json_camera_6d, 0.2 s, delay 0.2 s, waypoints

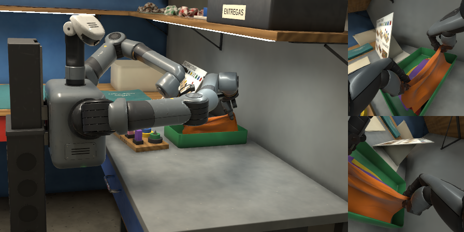R 235 2 1854, 28 87 41, -11 -39 91, 0, tips 13 39 122, 24 50 125, 6 58 121, -14 43 56. L 65 28 1811, 35 91 22, -9 27 -96, 0, tips 12 -44 121, 24 -53 126, 6 -61 121, -14 -43 56. Base. Camera 549, 5 -97 -24
{"right": {"position": [0.235, 0.002, 1.854], "rotation": [-0.954, 0.298, 0.016, -0.108, -0.393, 0.913], "gripper": 0.000, "thumb": [0.013, 0.039, 0.122], "index": [0.024, 0.050, 0.125], "middle": [0.006, 0.058, 0.121], "ring": [-0.014, 0.043, 0.056]}, "left": {"position": [0.065, 0.028, 1.811], "rotation": [0.933, -0.314, -0.174, -0.089, 0.268, -0.959], "gripper": 0.000, "thumb": [0.012, -0.044, 0.121], "index": [0.024, -0.053, 0.126], "middle": [0.006, -0.061, 0.121], "ring": [-0.014, -0.043, 0.056]}, "base": [0.000, 0.000, 0.000]}

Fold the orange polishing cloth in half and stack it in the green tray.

{"right": {"position": [0.238, -0.001, 1.840], "rotation": [-0.957, 0.291, 0.011, -0.107, -0.388, 0.915], "gripper": 0.000, "thumb": [0.020, 0.065, 0.110], "index": [0.022, 0.032, 0.116], "middle": [0.006, 0.056, 0.120], "ring": [-0.013, 0.042, 0.057]}, "left": {"position": [0.067, 0.026, 1.806], "rotation": [0.930, -0.320, -0.183, -0.096, 0.268, -0.959], "gripper": 0.000, "thumb": [0.021, -0.070, 0.109], "index": [0.022, -0.031, 0.116], "middle": [0.006, -0.059, 0.120], "ring": [-0.013, -0.042, 0.057]}, "base": [0.000, 0.000, -0.001]}
